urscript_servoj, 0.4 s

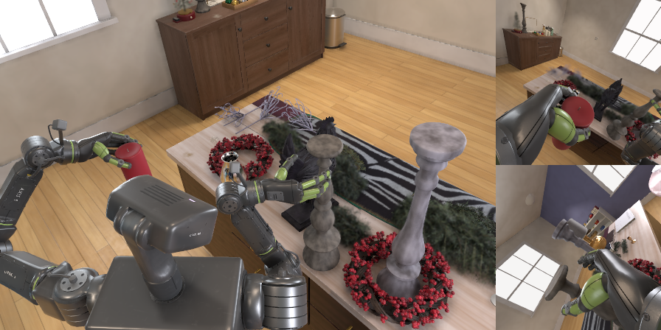R joints 42 -1 -32 130 81 109 -78, 382 -282 449, 77 -64 8, -64 -77 -1, 90, tips 15 -5 124, 21 99 125, 4 99 125, -12 99 121, -27 99 105. L joints 82 73 -38 116 -68 68 -113, 400 194 481, -4 -82 -57, -100 5 0, 63, tips 15 -15 125, 20 -92 125, 4 -94 125, -13 -94 121, -27 -89 109. Torso joints 424. Camera -369 -259 1110, 75 13 -65, 9 -99 -10
servoj([0.7322, -0.0088, -0.5620, 2.2671, 1.4191, 1.9086, -1.3640]) # right
rq_move(17) # right
set_thumb([0.015, -0.005, 0.124]) # right
set_index([0.021, 0.099, 0.125]) # right
set_middle([0.004, 0.099, 0.125]) # right
set_ring([-0.012, 0.099, 0.121]) # right
set_little([-0.027, 0.099, 0.105]) # right
servoj([1.4380, 1.2702, -0.6569, 2.0176, -1.1942, 1.1869, -1.9795]) # left
rq_move(89) # left
set_thumb([0.015, -0.015, 0.125]) # left
set_index([0.020, -0.092, 0.125]) # left
set_middle([0.004, -0.094, 0.125]) # left
set_ring([-0.013, -0.094, 0.121]) # left
set_little([-0.027, -0.089, 0.109]) # left
set_torso([0.424])

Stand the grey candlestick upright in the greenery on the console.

servoj([0.7297, 0.0255, -0.5032, 2.2318, 1.4893, 1.8876, -1.3071]) # right
rq_move(89) # right
set_thumb([0.015, 0.009, 0.124]) # right
set_index([0.021, 0.085, 0.126]) # right
set_middle([0.004, 0.085, 0.125]) # right
set_ring([-0.012, 0.086, 0.121]) # right
set_little([-0.027, 0.088, 0.109]) # right
servoj([1.4422, 1.2673, -0.6569, 2.0155, -1.1956, 1.1905, -1.9785]) # left
rq_move(127) # left
set_thumb([0.019, -0.052, 0.114]) # left
set_index([0.020, -0.072, 0.125]) # left
set_middle([0.004, -0.081, 0.125]) # left
set_ring([-0.012, -0.087, 0.122]) # left
